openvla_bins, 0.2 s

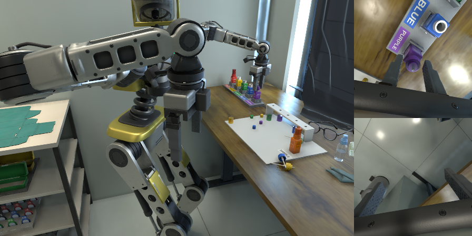R 21 46 546, 4 90 44, 38 -42 82, 110. L 429 -163 1373, 1 88 47, 81 -28 51, 38. Base. Camera 569, -3 -90 -44

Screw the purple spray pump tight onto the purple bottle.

128 128 128 128 128 128 255 127 128 128 124 109 114 45 128 128 128
